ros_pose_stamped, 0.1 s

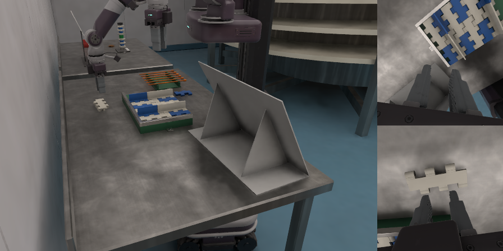R 540 25 80, -1 0 -100, 39 -92 0, 30. L 268 258 311, -1 -1 -100, -49 -87 1, 30. Base. Camera 254 1313 520, -7 -89 -44, -100 8 0
right_pose: {position: {x: 0.5398, y: 0.0252, z: 0.0797}, orientation: {x: 0.980, y: 0.200, z: -0.006, w: 0.000}}
right_gripper: {position: 0.0300}
left_pose: {position: {x: 0.2685, y: 0.2584, z: 0.3114}, orientation: {x: 0.967, y: -0.255, z: -0.001, w: 0.006}}
left_gripper: {position: 0.0297}
base: {forward: 0.0000, left: 0.0000, turn_left: 0.000}

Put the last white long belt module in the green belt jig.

right_pose: {position: {x: 0.5332, y: 0.0197, z: 0.0637}, orientation: {x: 0.980, y: 0.201, z: -0.005, w: 0.000}}
left_pose: {position: {x: 0.2688, y: 0.2584, z: 0.3113}, orientation: {x: 0.967, y: -0.256, z: -0.001, w: 0.006}}
